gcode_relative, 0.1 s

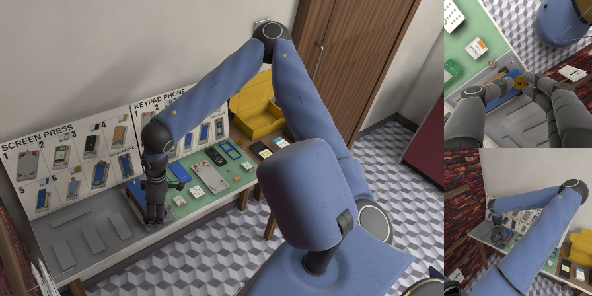R 586 -18 66, 0 0 -100, -74 68 0, 16, tips 0 -20 177, 15 19 178, -15 20 178. Base. Camera -37 348 1057, 51 -52 -69, -64 -76 9

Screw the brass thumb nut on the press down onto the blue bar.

G91 G1 X0.2 Y-0.4 Z0.2 A-0.2 B0.1 C-10.4 S1.4
